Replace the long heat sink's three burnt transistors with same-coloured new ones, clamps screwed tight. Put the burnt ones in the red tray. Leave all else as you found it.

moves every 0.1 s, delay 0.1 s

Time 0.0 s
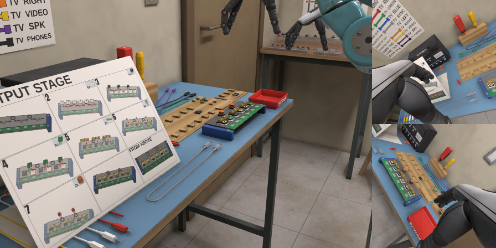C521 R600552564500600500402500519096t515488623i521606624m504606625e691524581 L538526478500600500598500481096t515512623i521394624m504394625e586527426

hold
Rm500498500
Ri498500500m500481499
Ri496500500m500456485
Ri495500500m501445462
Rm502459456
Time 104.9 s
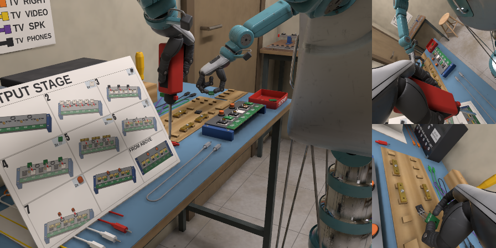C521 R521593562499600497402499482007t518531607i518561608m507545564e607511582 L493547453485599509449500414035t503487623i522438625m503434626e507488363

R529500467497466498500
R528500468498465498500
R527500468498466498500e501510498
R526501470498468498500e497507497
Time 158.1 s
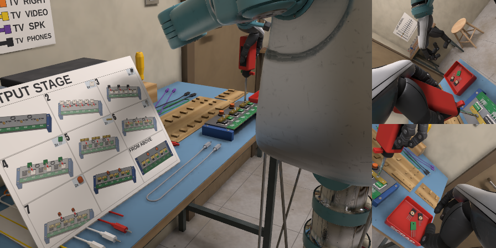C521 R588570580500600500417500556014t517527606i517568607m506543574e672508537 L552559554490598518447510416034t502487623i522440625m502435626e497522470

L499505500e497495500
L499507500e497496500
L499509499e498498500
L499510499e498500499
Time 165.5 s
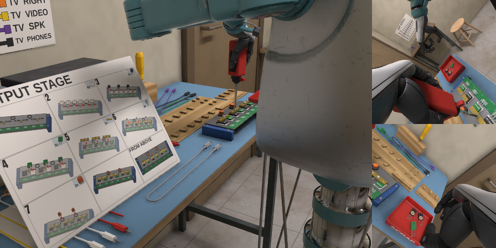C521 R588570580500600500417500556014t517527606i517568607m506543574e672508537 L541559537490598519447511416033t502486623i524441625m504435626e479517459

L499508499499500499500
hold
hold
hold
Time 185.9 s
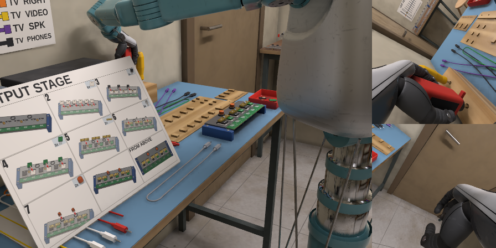C521 R650570622500600500434500575014t517527606i517568607m506543574e721508559 L445569573486598516444505417057t520494624i522421625m505423626e479514492

Lt493506499
Lt496502500
Lt499499500
Lt501497500
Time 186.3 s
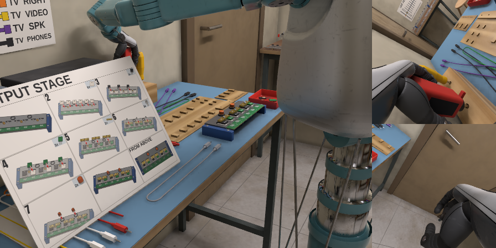C521 R650570622500600500434500575014t517527606i517568607m506543574e721508559 L445569573486598516444505417074t510503624i521413626m505414626e479515492

Lt502497500
Lt504496501
hold
Lt503498501
Lt502499500
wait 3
Rt500497500i500502500 L500490500
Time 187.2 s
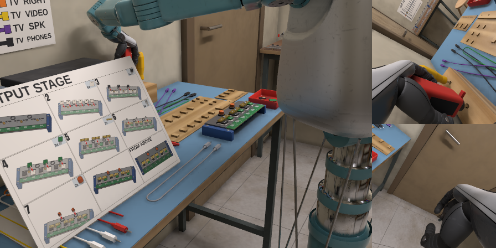C521 R650570622500600500434500575014t517527606i517568607m506543574e721508559 L445569573486598516444505417069t515498624i521413626m505414626e479514492

Rt499491501i499508500 L500480500
Rt498488504i498513504 L500473500t500499500e496486496
Rt497485511i498516512 L500470500t500498500e496484497
Rt499485515i499517517 L500462500t500496500
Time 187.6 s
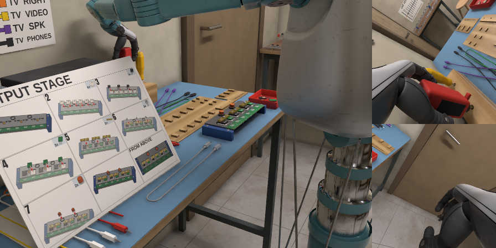C521 R650570622500600500434500575025t516519608i516575608m506543574e721508559 L445562573485598516444505417069t515498624i521413626m505414626e478511491

Rt501483513i500513512 L501454499t500502500i500495500m500494500
Rt501482507i500515505 L508452495t500508500i500489500m500489500
Rt502485501i501513499 L518458489t500514499i499488500m500484500
Rt500492499 L529474482t500513498i500486498m500486499
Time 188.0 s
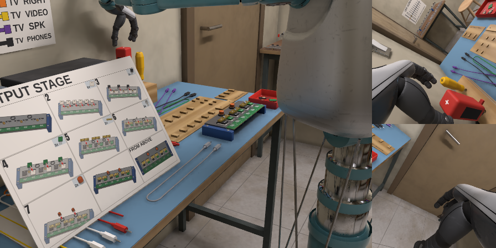C521 R650570622500600500434500575057t516498624i515597625m506543574e721508559 L447544572485598516444505417076t515499625i522408626m505408626e476504488

Rt499495499 L539489476
Ri500501500 L544498473m500496500
L544499474t500502500
L536499478
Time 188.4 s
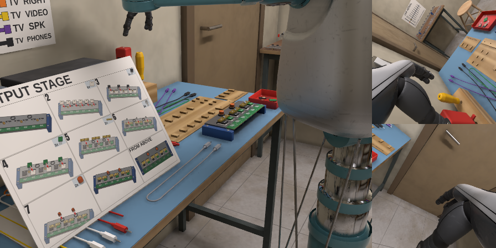C521 R650570622500600500434500575072t515488623i516606623m506543574e721508559 L461537563485598516445505417096t515511623i521395624m504394625e474502470

L526500484
L514500492
hold
hold
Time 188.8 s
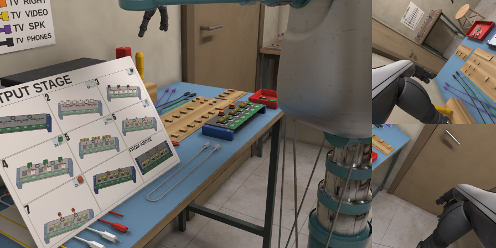C521 R650570622500600500434500575072t515488623i516606624m506543574e721508559 L473536556485598516445505417096t515513623i521394624m504394625e474501460

hold
hold
hold
hold
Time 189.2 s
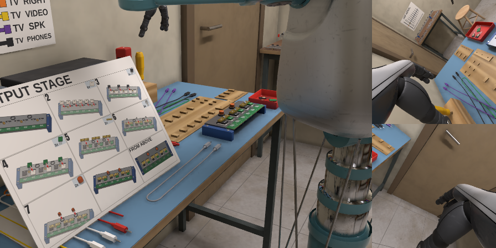C521 R650570622500600500434500575072t515488623i516606624m506543574e721508559 L473536556486598516444505417096t515512623i521394624m504394625e474501460

hold
hold
hold
hold
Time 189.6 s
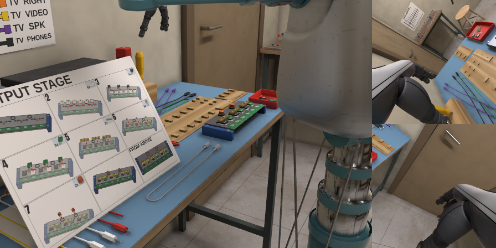C521 R650570622500600500434500575072t515488623i516606624m506543574e721508559 L473536556486598516444505417096t515512623i521394624m504394625e474501460

hold
hold
hold
hold
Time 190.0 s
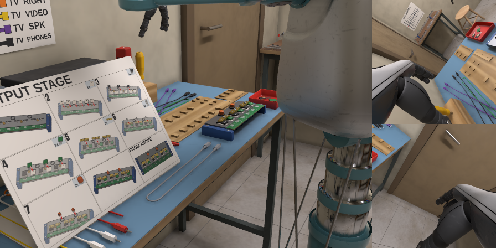C521 R650570622500600500434500575072t515488623i516606624m506543574e721508559 L473536556486598516444505417096t515512623i521394624m504394625e474501460

done
